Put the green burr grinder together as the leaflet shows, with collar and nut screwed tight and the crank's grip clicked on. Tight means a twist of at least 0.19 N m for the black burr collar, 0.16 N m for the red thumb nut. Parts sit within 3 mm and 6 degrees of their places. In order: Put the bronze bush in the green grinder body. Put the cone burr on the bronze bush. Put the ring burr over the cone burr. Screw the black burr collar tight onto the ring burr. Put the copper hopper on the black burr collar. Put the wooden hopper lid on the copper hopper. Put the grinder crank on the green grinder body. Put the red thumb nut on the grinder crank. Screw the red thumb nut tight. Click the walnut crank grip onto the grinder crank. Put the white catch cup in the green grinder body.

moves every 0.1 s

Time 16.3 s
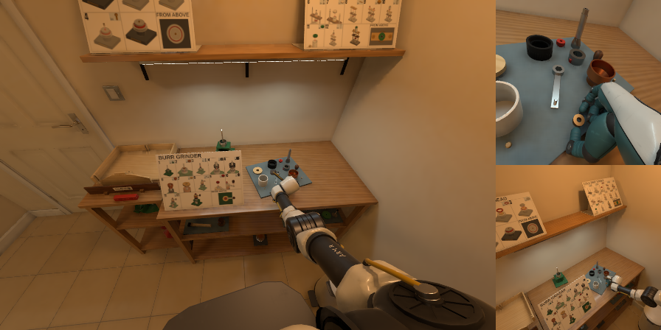C543 R554690403475595520562500579015t517526607i517569608m506543575r490540566l478539560e545612301 E485543

R500501499
R500502499
R499501498
R499498498
hold
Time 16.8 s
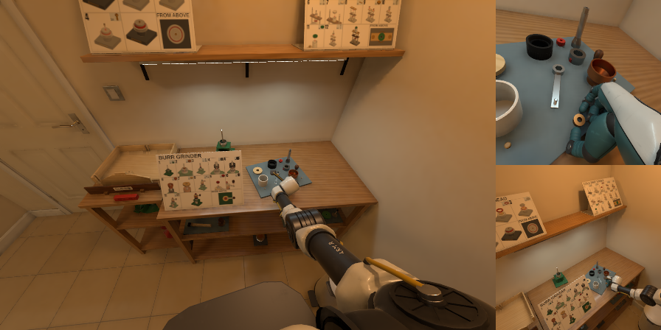C543 R554691403475595520562500579015t517526606i517569608m506543575r490540566l478539560e545610303 E485543

hold
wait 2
Rt501499500
R500498498t501505500i501495500
hold
Rt500504500i500495500
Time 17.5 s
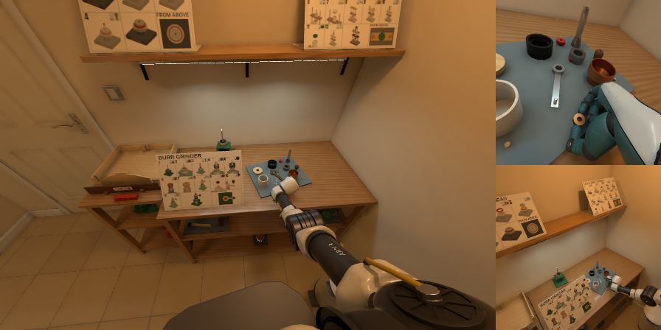C543 R554691403475595520562500579010t518529606i518565608m506543575r490540566l478539560e545611302 E485543

R499499499t500502500i500495500
Ri500495500
Rt500502500i501495500
Rt500499500i500499499
Rt500502499i500498498m500500498r500500498l501500498
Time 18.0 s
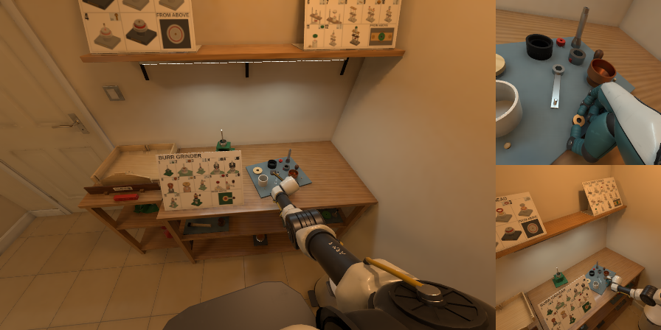C543 R554691403475595520562500579007t518530606i518561608m506543575r490540566l478539560e545610302 E485543

Ri500497498m500500497r500500497
R499498498t500504499i501496499m500500497l501500497
Rm500500497r500500497l501500497
Rt500502499m500500497r500500497
Rm500500497r500500497l500500498
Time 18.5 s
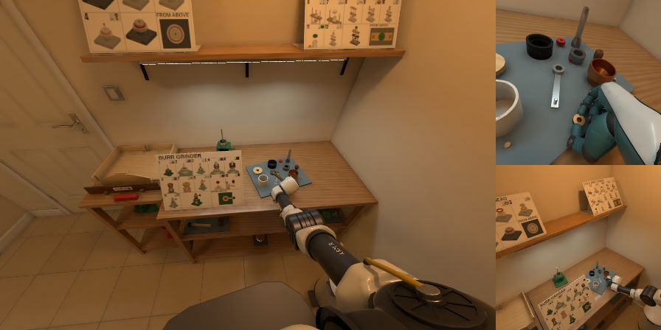C543 R554691403475595520562500579006t518531606i518561608m506543570r490540562l479539556e545610302 E485543

R499497499m500500497r500501497l500501498
R500491499t499501499i500497499m500500497
R500483499m500501499l500501499
R500476498i500496498r500501500
R500473498m500500501l500500501
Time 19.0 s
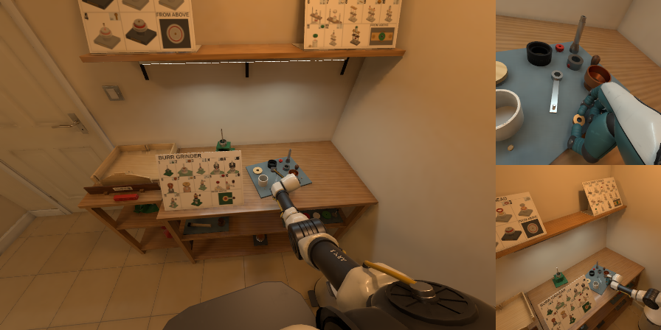C543 R554684403475595520562500579006t518531606i518561608m506544567r490541560l479541554e547615297 E485543

R504469500500497500500
R508465502500494500500
R513458503500491501500
R517451504500489501500
R519447505500488500500
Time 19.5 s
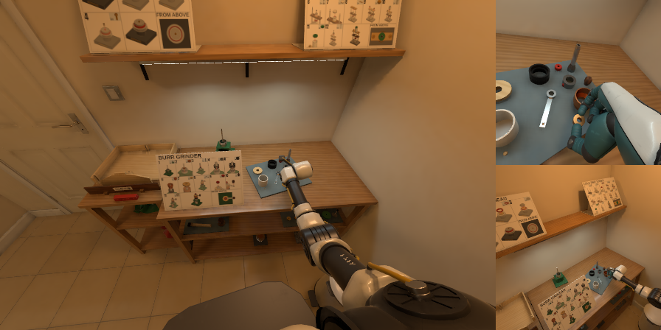C543 R561664405472595516550500586006t518531606i518561608m506544568r490541560l478540555e556617294 E485543

R519446505500487500500
R519445505500487500500t501501499
R520446505500487501500i501495498m500500499l500500499
R518449505500488501500t500501499i501496498
R517453504500489500500t500502499
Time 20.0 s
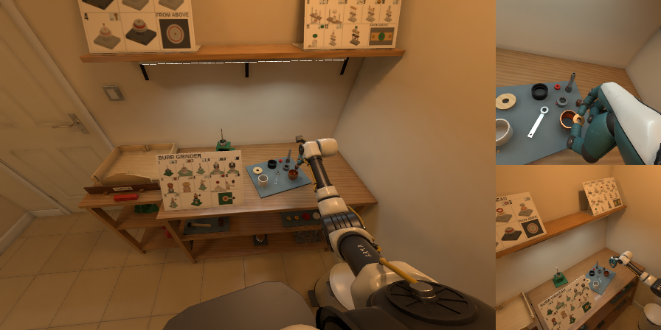C543 R570638408469594510530500595006t518531606i518561608m506544567r490541560l478540554e569608299 E485543

R513463503500492500500t499501499
R509472502500494500500
R504485500m500500501
R501493499500499500500l501500501
hold
hold
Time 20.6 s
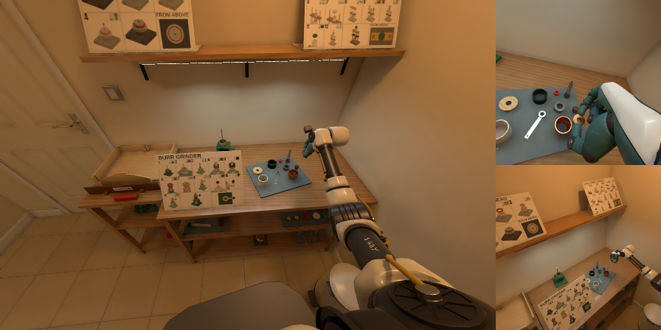C543 R574629409468594507523500597006t518531606i518561608m506544568r490541560l479540555e574602303 E485543

hold
B503500502
B508500507
B514501513
B521501518
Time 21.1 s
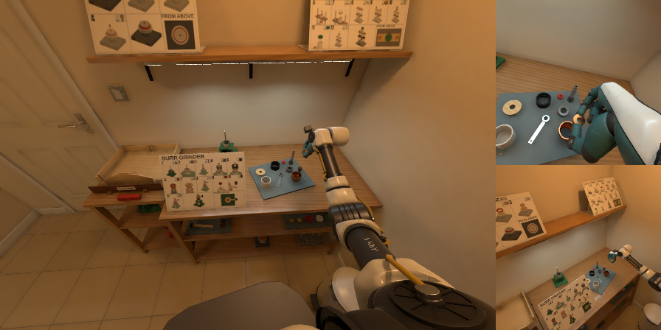C543 R574629409468594508523500597006t518531606i518561608m506544568r490541560l479540555e574602303 E485543

B528501523
B533502528
B537503532
B541503536
B545503538
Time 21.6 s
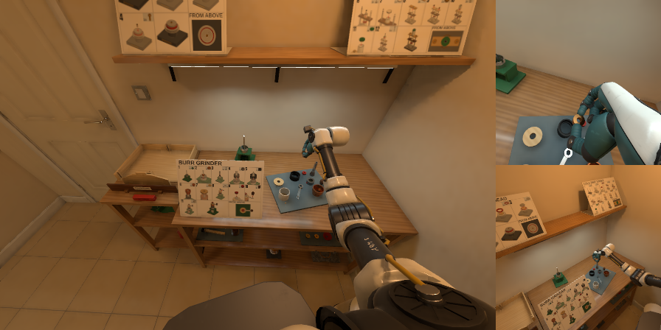C543 R573629409468594507523500597006t518531606i518561608m506544568r490541560l479540555e573603303 E485543

B546503540
B547503540
B546503540
B545503539
B543503538
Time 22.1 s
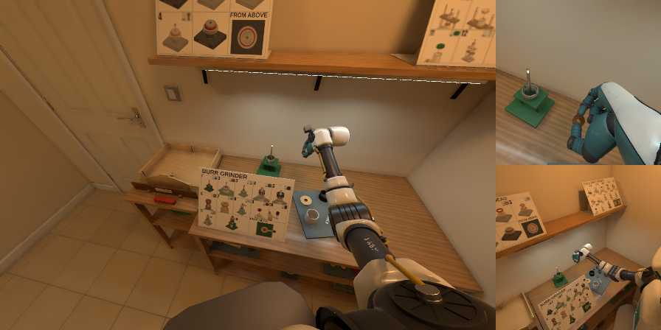C543 R574629408468594507523500597006t518531606i518561608m506544568r490541560l479540555e575602299 E485543

B540502534
B537502531
B531502527
B526502523
B520501517
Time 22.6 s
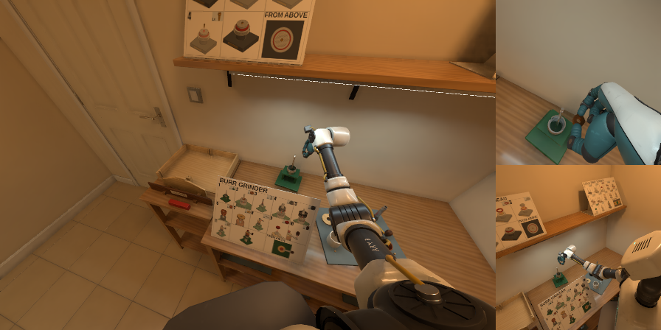C543 R574629408468594507523500597006t518531606i518561608m506544568r490541560l479540555e575603300 E485543

B514500511
B506500505
hold
hold
R499497498
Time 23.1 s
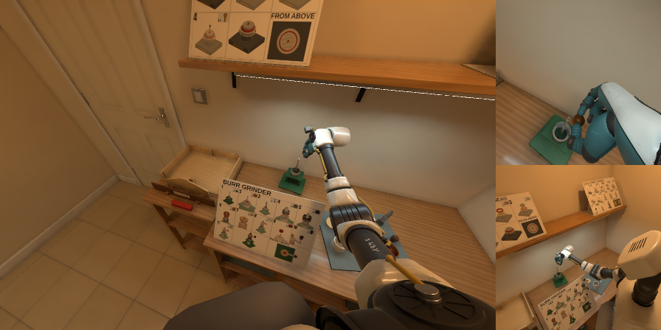C543 R574629408468594508523500597006t518531606i518561608m506544568r490541560l479540555e574603303 E485543

hold
hold
R499499500 E496500
E477503
E446508
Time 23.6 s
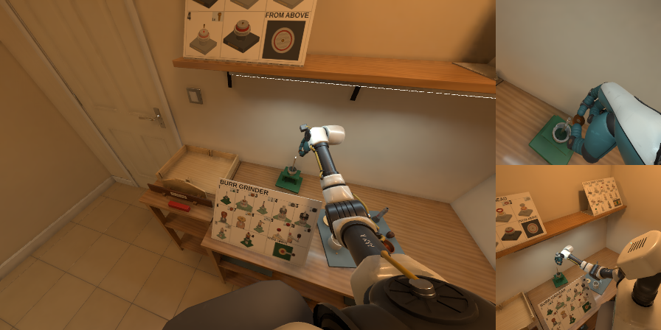C543 R570629410468594507521500598006t518531606i518561608m506544568r490541560l479540555e572602304 E483543

E412513
E389516
E383517
E397515
E428510
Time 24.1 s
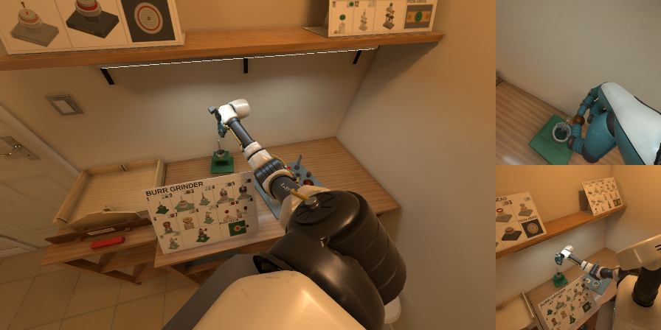C548 R469627419469594490469500595006t518531606i518561608m506544568r490541560l479540555e524601329 E453547

hold
hold
hold
hold
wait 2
R500498498
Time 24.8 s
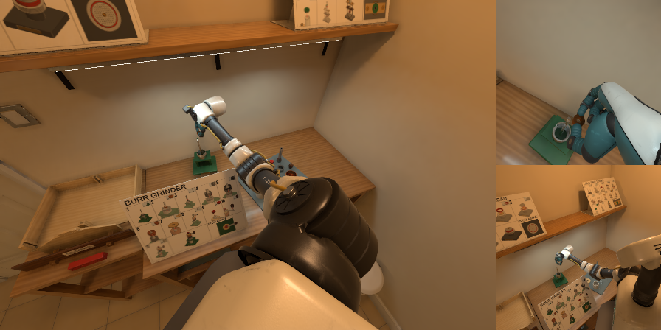C549 R444627412471594485456500590006t518531606i518561608m506544568r490541560l479540555e510600331 E445549

R496503500500499500500
R491509502500498500500t500501500r500500501
R489512503
R490513503501498500500
R493513502
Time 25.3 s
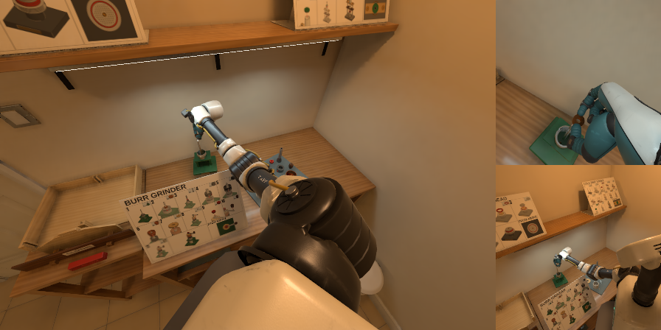C549 R440632414471594485454500589006t518531607i518561608m506544568r490541561l479540555e505598330 E445549

R497510500
R500505499
hold
hold
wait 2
R500499498
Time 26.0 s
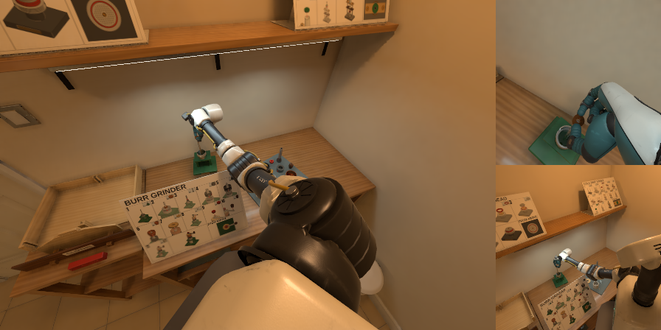C549 R439636414471595485453500588006t518531607i518561608m506544568r490541561l479540555e504598330 E445549

R500501499
R500503499
R500503498
R501503498
R501503498
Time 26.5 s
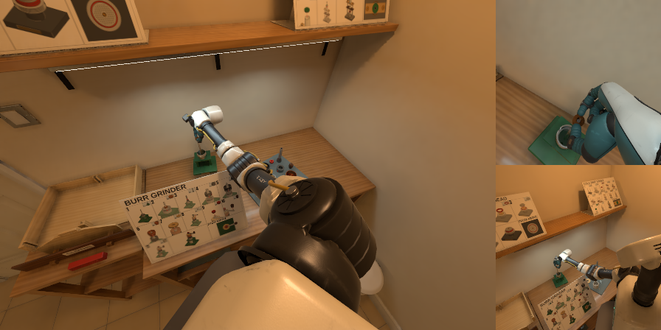C549 R439638415471595485453500588006t518531607i518561608m506544568r490541561l479540555e503598330 E445549

hold
hold
hold
R500501498
R500508498
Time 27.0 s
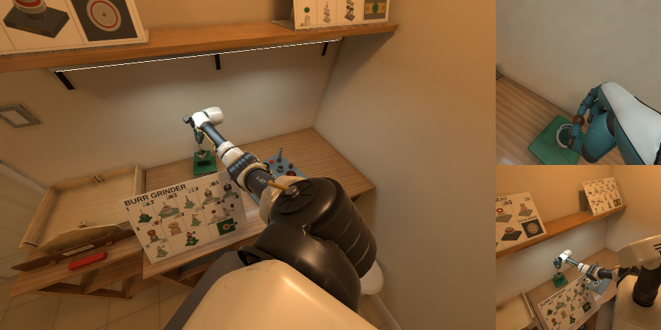C549 R439639415471595485453500588006t518531607i518561608m506544568r490541561l479540555e503599330 E445549

R500516498
R500521499
R500523499
R500525498
R501524498
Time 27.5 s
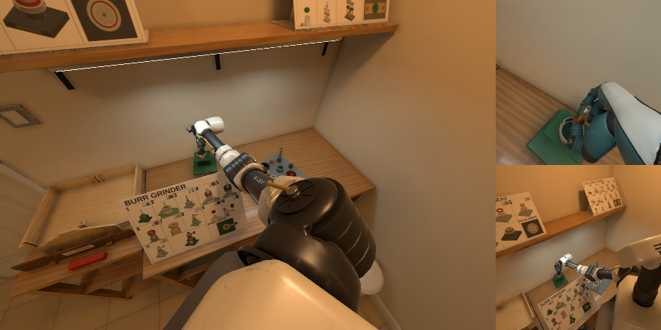C549 R439652415471594485453500588006t518531607i518561608m506544568r490541561l479540555e501598329 E445549

R501519498
R500513498
R500509498
R501505498
R501501498
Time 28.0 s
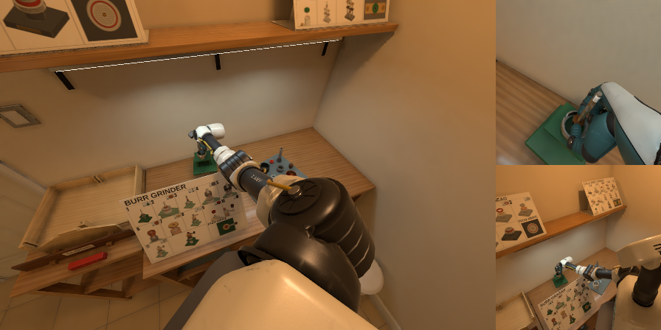C549 R439659415471594485453500588006t518531607i518561608m506544568r490541561l479540555e497596329 E445549

hold
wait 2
Ri500498499
Rt500499500i500499500
Rt500498500i500502500
Rt500495500i500504500
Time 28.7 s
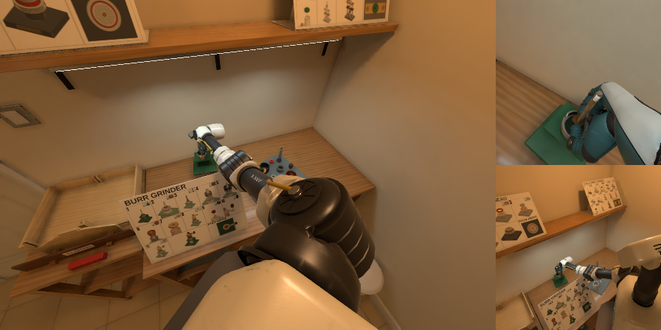C549 R439659415471595485453500588007t518530607i518561608m506544568r490541561l479540555e497596329 E445549

Rt499490499i499511499m500500502r500500501l500500501
Rt499493500m500500504r500499503l500499502
Ri499506500m500500505l500499503
Rm500500504r500499503
Rl500500502
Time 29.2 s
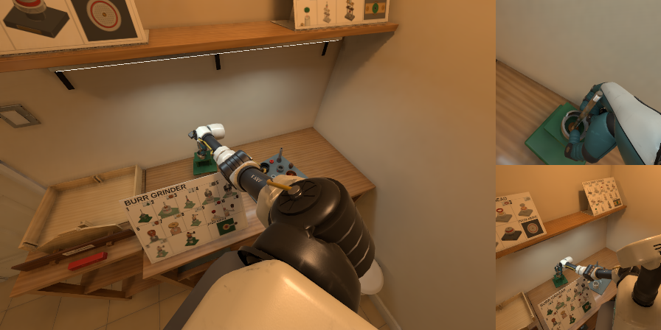C549 R439659415471595485453500588021t517522607i517572608m506544573r491540564l479539558e497596329 E445549

Rr500500502
R500492498m500500501l500500501
R501484498
R501472498
R501461498
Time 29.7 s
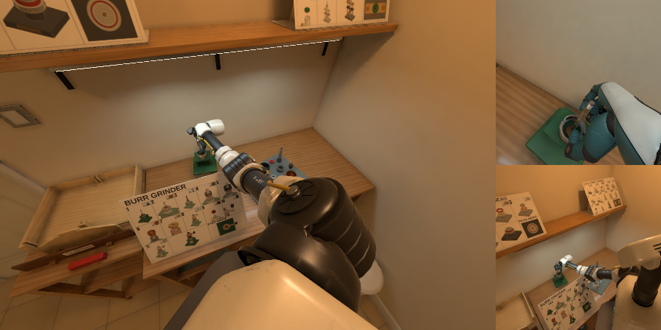C549 R439652415471595485454500589021t517522607i517572608m506544574r491540566l479539559e500598329 E445549

R500454498
R500454497
R500460498
R501469498
R500481499
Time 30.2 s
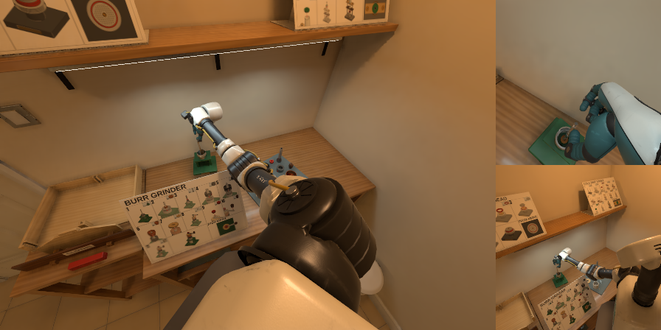C549 R439633415471595485454500589021t517522607i517572608m506544574r491540566l479539559e504598330 E445549

R500491499
hold
R501498498
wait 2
Rt500499503i499503505
Rt501490513i498513514
Rt501478517i498526516
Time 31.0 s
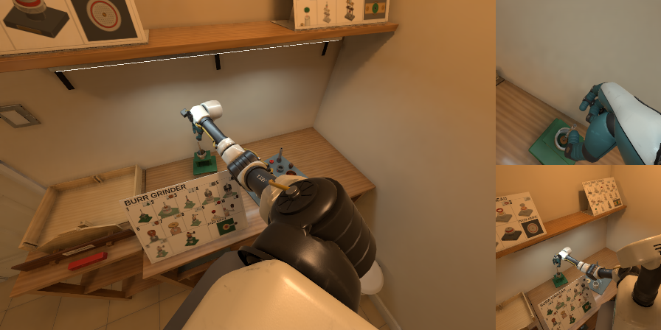C549 R439632415471595485453500588026t517519612i516577615m506544574r491540566l479539559e504597331 E445549

Rt500470512i499528509
Rt500476504
Rt497487499i501507499
hold
hold
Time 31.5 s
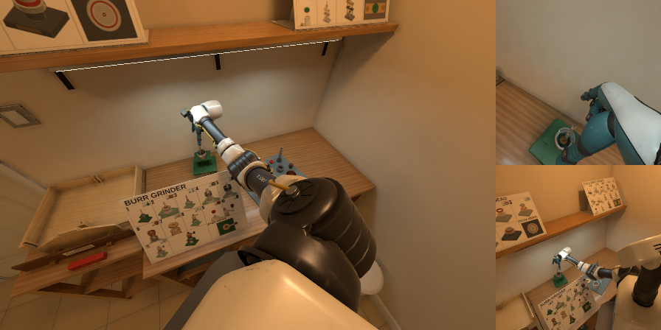C549 R439632415471595485453500588071t516488623i515605624m506544574r491540566l479539559e504597331 E445549

R503490498500501500500t499506501i500495501
R508484498500504500500t500511501i500488501
R518486499500509500500t500514501i500488501
R528496499500514501500t500512500i500491499
R535502500500517501500t500512500i500490500
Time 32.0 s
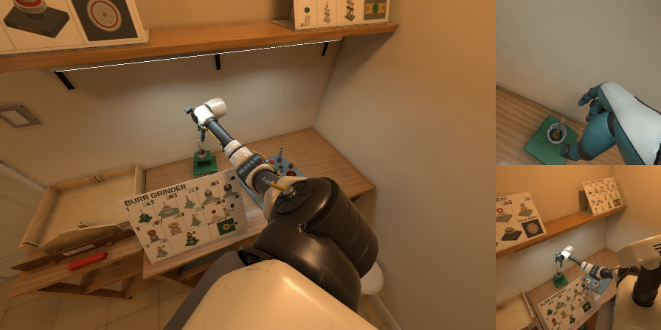C549 R448629415469594490467500595048t515504624i515590625m506544574r491540566l479539559e511601330 E445549

R538505500499518501500t500512500i500488500
R538505500499519501500t500513500i500488500
R538506500500519501500t500511500i500489500
R537505500500519501500t500509500i500490500
R538505500500519501500t500507500i500495500
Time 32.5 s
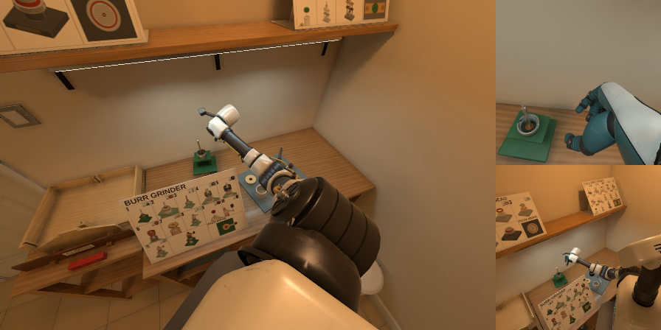C549 R465632416465594499497500600024t515520625i515574626m506544574r491540566l479539559e528606327 E445549

R538505500500519501500t500502500i500496500
R538505500500519501500t500499500
R538505500500519501500t500503499i500493499m500500499r500500499l500500499
R538505500500519501500t500500499i500499500m499500500r499500500l500500501
R537505500500519500500t500502500m500500501
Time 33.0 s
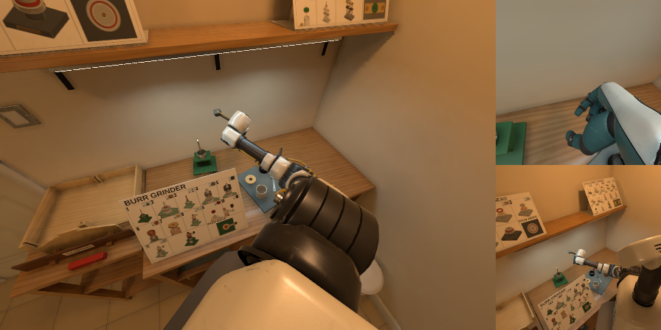C549 R485635418465593512532500595017t515524624i515567625m506543574r490540565l478539559e545605326 E445549

R537505500500519500500m500500501r500500501
R536506500500519501500
R537505500501519501500
R537505501501519500500
R537505501500519500500
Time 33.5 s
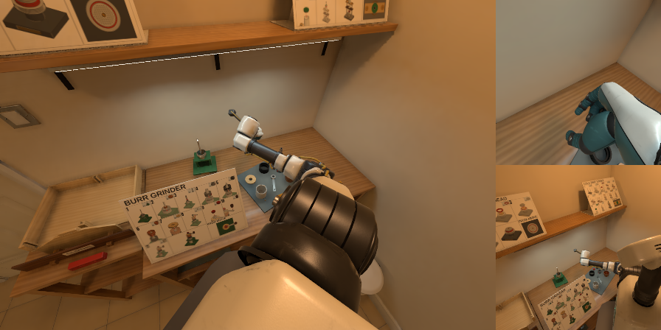C549 R504639419470592524562500579017t515524624i515570626m506543575r490540566l478539560e556601325 E445549

R537506500500520501500
R536505500501519501500
R536505500501519500500
R536505501501519500500
R536505501500519500500
